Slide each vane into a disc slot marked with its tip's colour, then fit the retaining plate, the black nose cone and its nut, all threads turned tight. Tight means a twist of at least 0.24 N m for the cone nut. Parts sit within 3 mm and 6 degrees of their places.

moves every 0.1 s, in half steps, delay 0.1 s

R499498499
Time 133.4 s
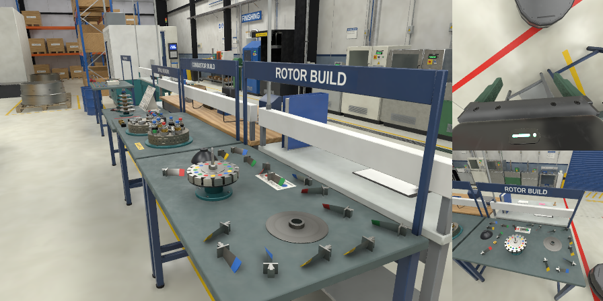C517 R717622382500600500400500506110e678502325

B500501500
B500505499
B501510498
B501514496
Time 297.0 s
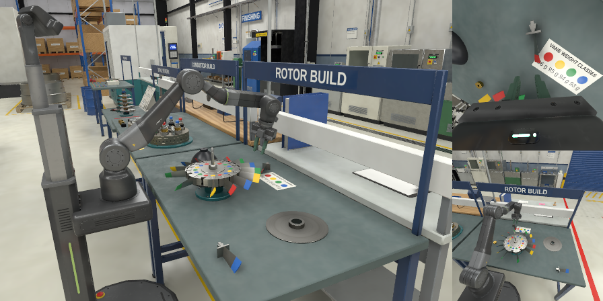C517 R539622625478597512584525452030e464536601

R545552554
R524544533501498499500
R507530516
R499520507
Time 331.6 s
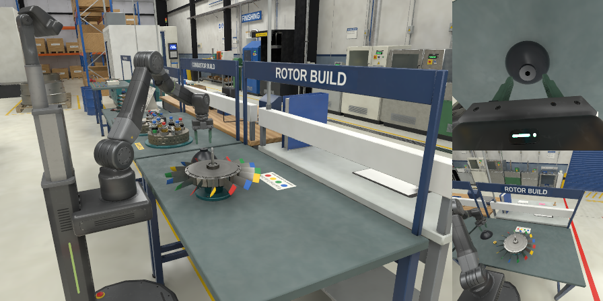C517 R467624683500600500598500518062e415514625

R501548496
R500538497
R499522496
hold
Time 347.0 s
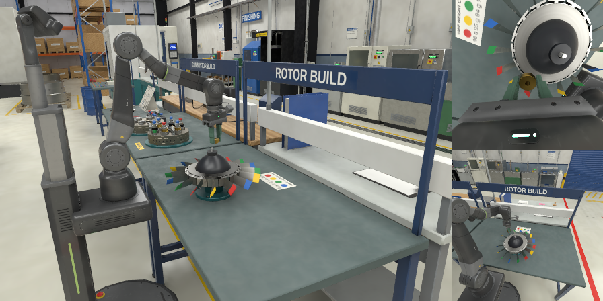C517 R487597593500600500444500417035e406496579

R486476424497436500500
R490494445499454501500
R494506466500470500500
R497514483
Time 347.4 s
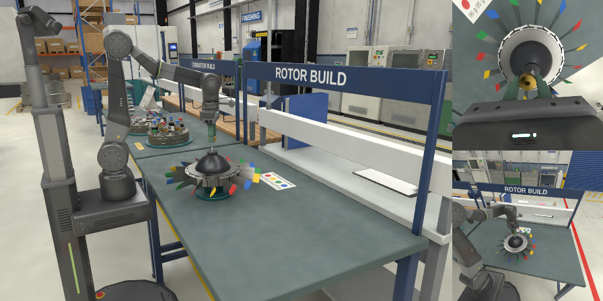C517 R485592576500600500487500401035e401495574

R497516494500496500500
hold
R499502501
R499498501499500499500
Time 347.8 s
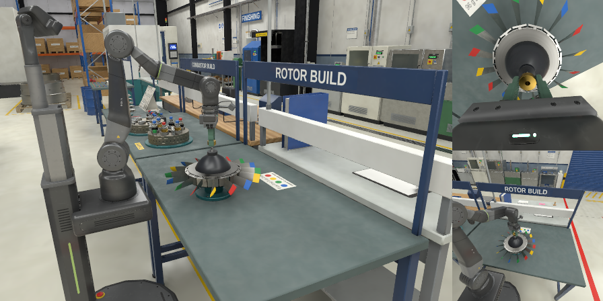C517 R484595574500600500493500400035e402495574

hold
hold
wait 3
R499500501
hold
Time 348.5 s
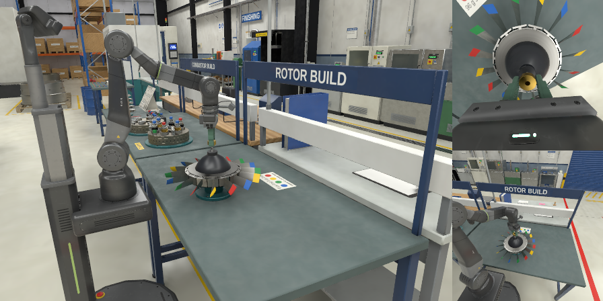C517 R484595574500600500493500400035e402495574

hold
hold
R500502500
R501506501501500501500
R499508501
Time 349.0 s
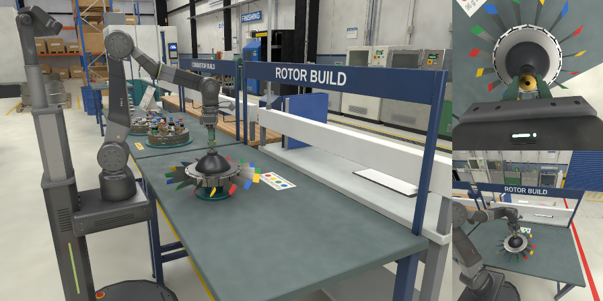C517 R485596574500600500493500400035e402495574

R499510501
R497510500
R499510499
R499510499
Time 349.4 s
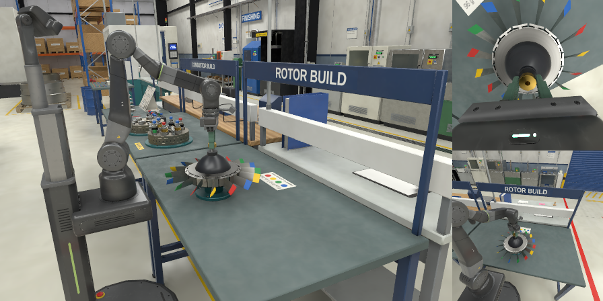C517 R485598574500600500493500400035e403495574

R499508501
R499506501
R499504501
hold
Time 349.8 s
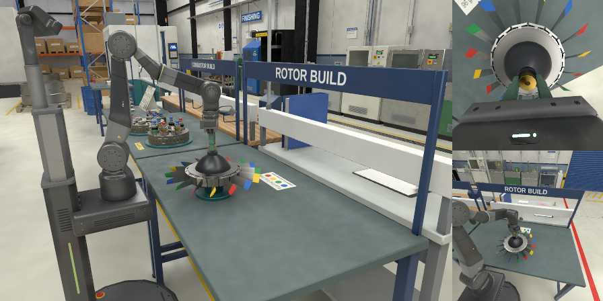C517 R485600574500600500493500400035e404495575

hold
R500502500500522500500
R500502500500550500500
R499502501500578500500
R499502501500600500500
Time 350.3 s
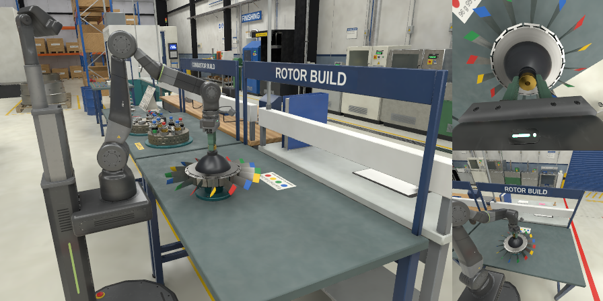C517 R485600574500600500476500403035e405495575

R499502501500610500500
R499502501500612500500
R499502501500612500500
R499502501500612500500
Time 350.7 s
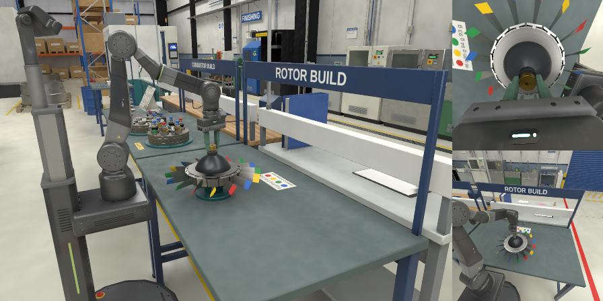C517 R485600574500600500415500447035e404495575

R500502503499612501500
R500502503499612501500
R501502501500612500500
R501502501500612500500
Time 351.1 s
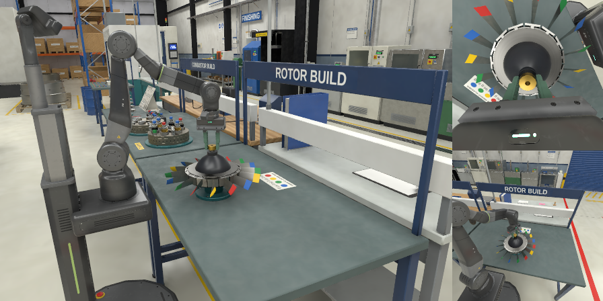C517 R484600574500600500403500526035e405495575

R501502501500612500500
R501502501500612500500
R501502501500612500500
R501502501500612500500
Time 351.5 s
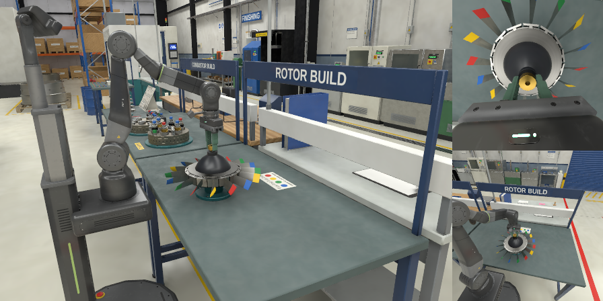C517 R484600574499600500453499588035e405495575

R501502501500612500500
R501502501500612500500
R501502501500612500500
R501502501500612500500
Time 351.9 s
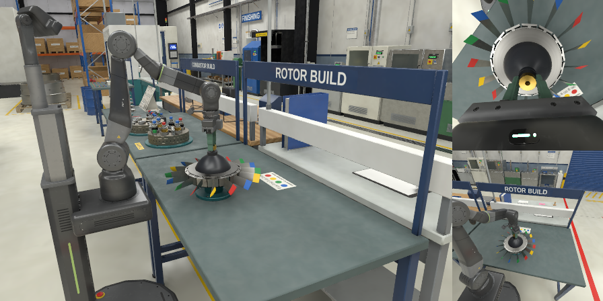C517 R484600574499600501533500594035e405495575

R503500500500612500500
R501500499500612500500
R501500499499612501500
R501500499499612501500
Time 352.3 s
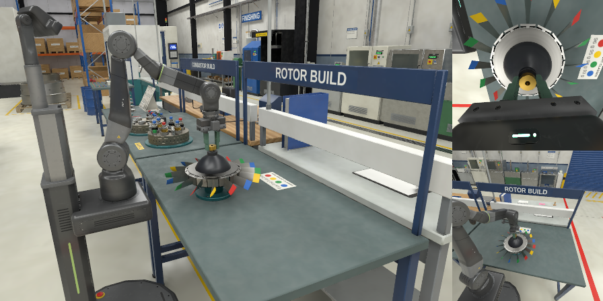C517 R484600574500600501592500540035e404495574

R500500500497612500500
R500500500499612499500
R500500500500612500500
R500500500500608500500
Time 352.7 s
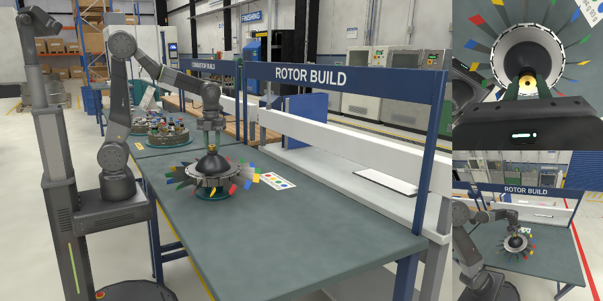C517 R485600574500600500591500460035e405495575

R500500500500588500500
R500500500500564500500
R500500500500536500500
hold
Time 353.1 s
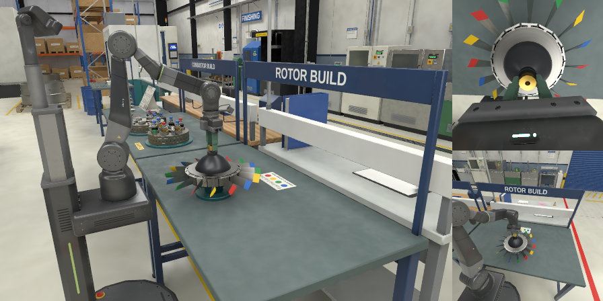C517 R485600574500600501548501412035e405495575

hold
R500500500500500500512
hold
hold
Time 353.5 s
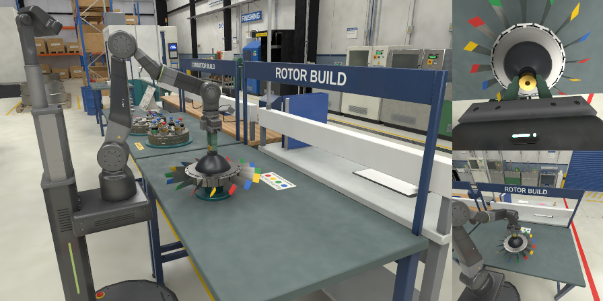C517 R485600574500600501543501410035e405495575

hold
R497500500500492500500
R497500500500454500500
R499498501500414500500
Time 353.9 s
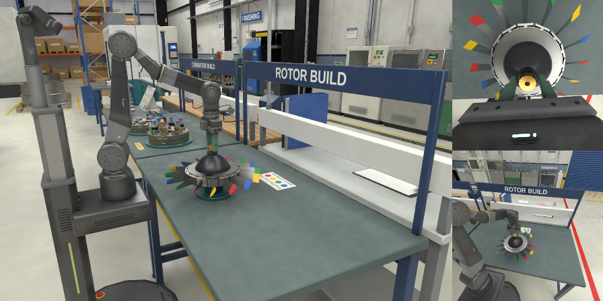C517 R485600574500600501548501413047e405495575

R500498500500396500500
R500500500500392500500
R497500500501390499500
R497500500501388499500
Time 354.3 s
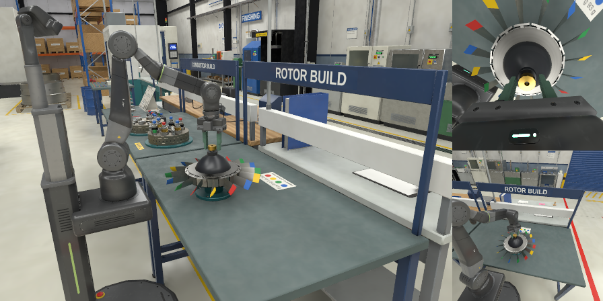C517 R485600574500600500596501471047e405495575

R499498499500388500500
R500498500500390500500
R499500501500390500500
R497500500500390500500
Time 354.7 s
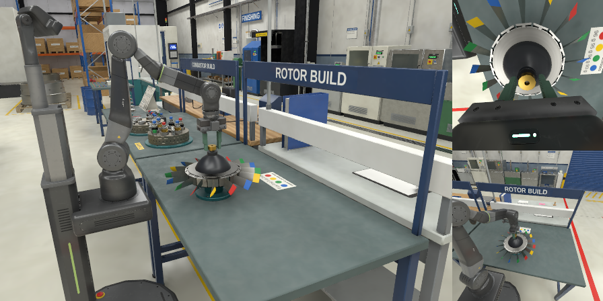C517 R485600574500600501586500551047e405495575

R497500500500390500500
R500498500500390500500
R500498500500390500500
R500500500500390500500
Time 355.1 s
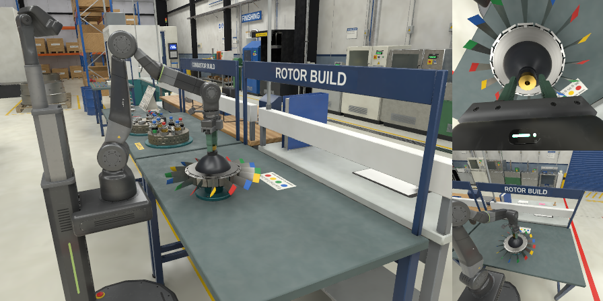C517 R485600574500600500522500598047e405495575

R497500500500388500500
R497500500500388500500
R499498501500390500500
R500498500500390500500
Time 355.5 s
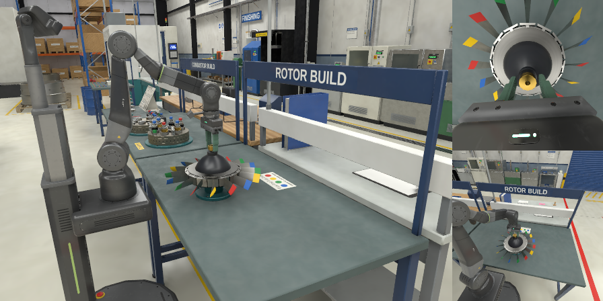C517 R485600574500600500443500582047e405495575

R500500500500390500500
R497500500500390500500
R497500500500390500500
R499498499500390500500
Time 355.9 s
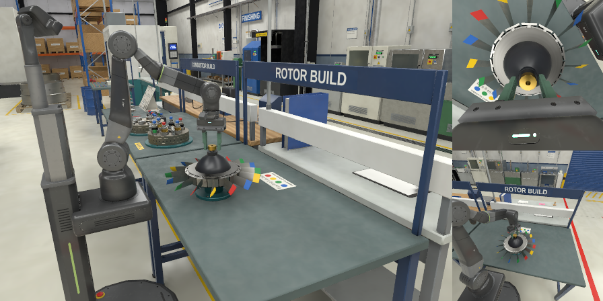C517 R485600574500600500401500514047e405495575

R500498500500390500500
R499498501500390500500
R499500501500390500500
R497500500500398500500
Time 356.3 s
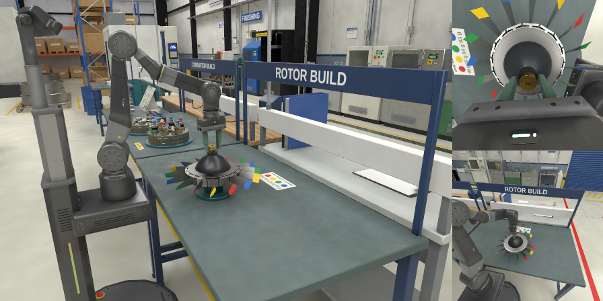C517 R485600574500600500422500437047e405495575

R497500500500436500500
R497498500
R499498499501496499500
hold
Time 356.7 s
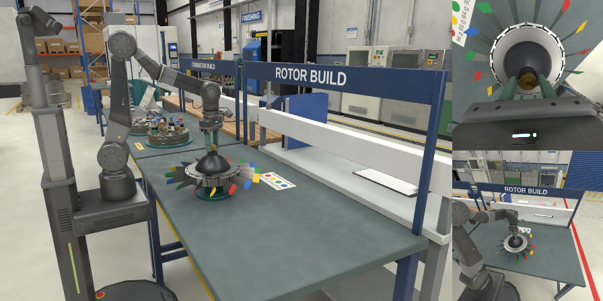C517 R484600574500600500452500412047e404495575

R499500501500500500460
R499500501500500500460
R500498500500500500460
R499498499
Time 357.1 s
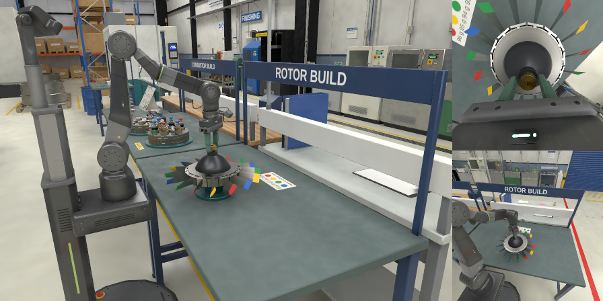C517 R485600574500600500452500412047e404495575

hold
R499500501500500500490
R499500501500526500490
R499500501500568500490
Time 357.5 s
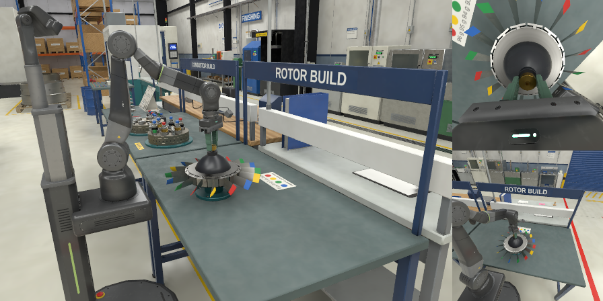C517 R485600574500600500451500413035e404495575

R499500501500598500500
R499500501500608500500
R499500501500610500500
R499500501500610500500
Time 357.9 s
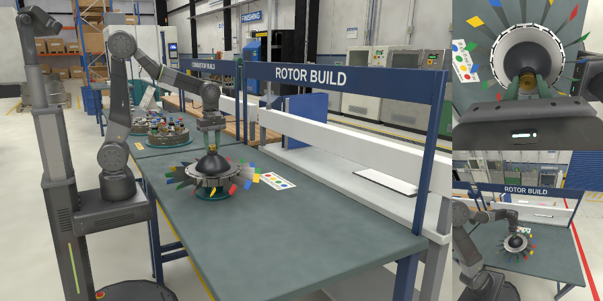C517 R485600574500600500406500467035e404495575

R499500501500610500500
R499500501500612500500
R499500501500612500500
R499500501500610500500
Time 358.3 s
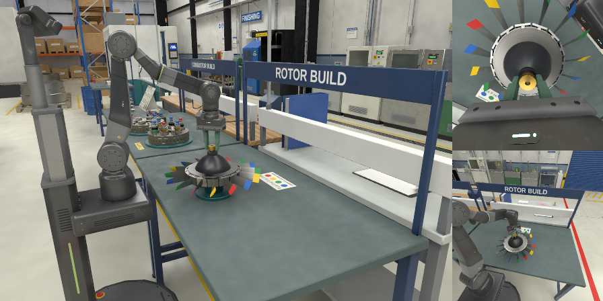C517 R484600574500600500412500547035e404495575

R499500501500610500500
R499500501500610500500
R499500501500610500500
R500498500500612500500
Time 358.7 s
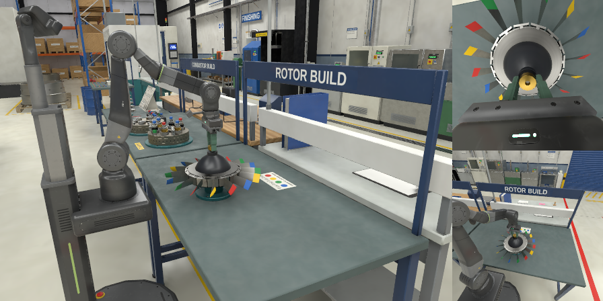C517 R484600574500600500474500597035e404495575

R500498500500612500500
R500498500500610500500
R500498500500610500500
R500498500500610500500
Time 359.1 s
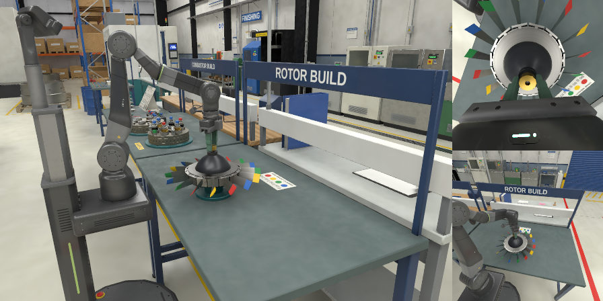C517 R484600574500600500553500585035e404495575

R500498500500610500500
R500498500500612500500
R500498500500612500500
R500498500500610500500
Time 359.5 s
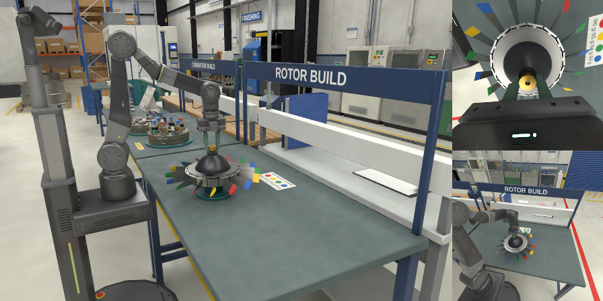C517 R484600574500600500598500518035e404495575

R500498500500610500500
R499498499500610500500
R499498499500610500500
R497498500500610500500
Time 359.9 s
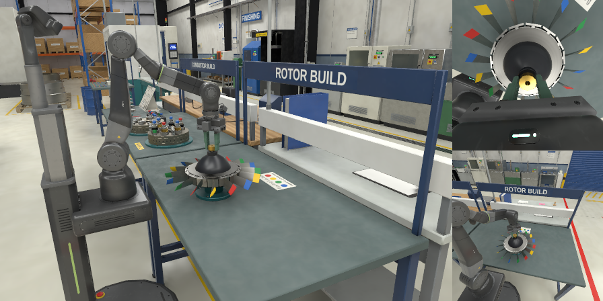C517 R485600574500600500580500441035e404495575

R497498500500586500500
R497498500500542500500
hold
hold
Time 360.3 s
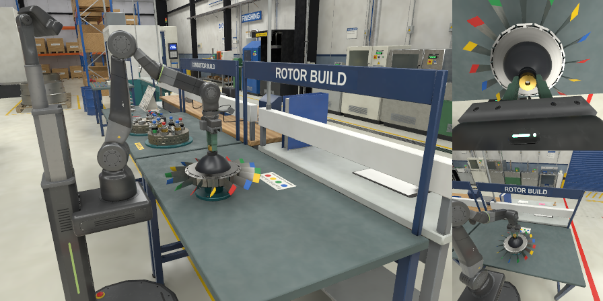C517 R485600574500600500543500410035e404495575

R497498500501500501511
hold
R497498500500500500500
hold
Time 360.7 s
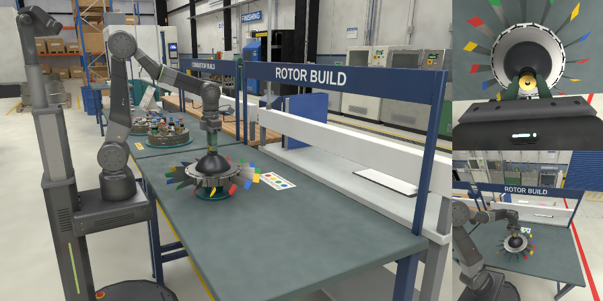C517 R484600574500600500543500410044e404495575

R500498500500492500500
R500500500500454500500
R500500500500414500500
R499498501500396500500
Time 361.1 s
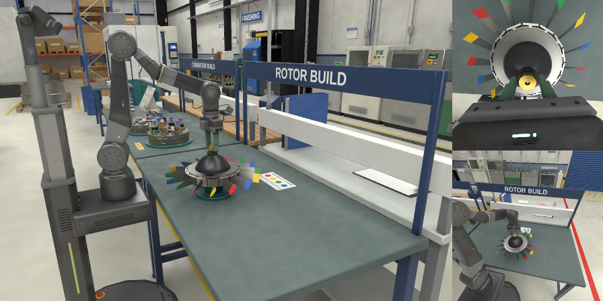C517 R485600574500600500562500422046e404495575

R499498501500390500500
R497500500500390500500
R499500499500390500500
R499498499500390500500
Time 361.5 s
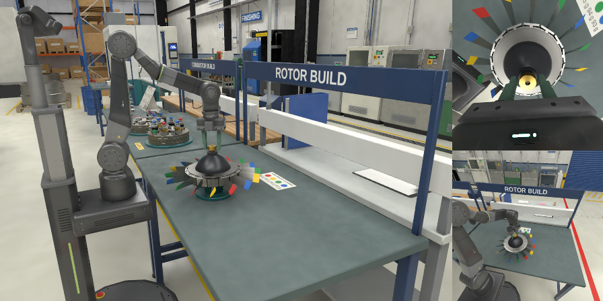C517 R484600574500600500600500491046e404495575

R499498501501390501500
R499500501501388501500
R500500500500388500500
R499500499500390500500
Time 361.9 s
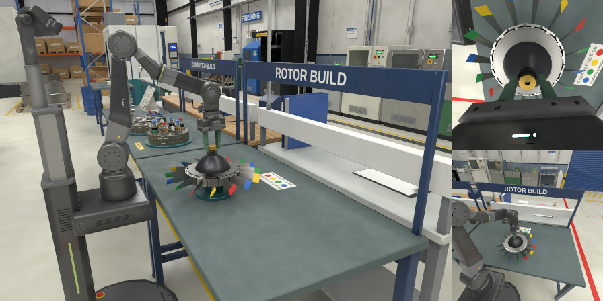C517 R485600574499600501574500568046e405495575

R497498500500390500500
R497498500500390500500
R499498501500390500500
R500500500500390500500
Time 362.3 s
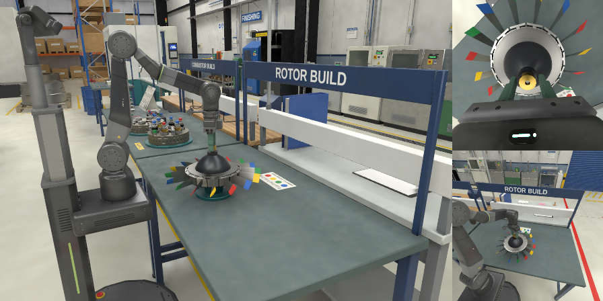C517 R484600574499600500501500600046e405495575

R500500500500390500500
R497500500500390500500
R497500500500388500500
R499498499500388500500
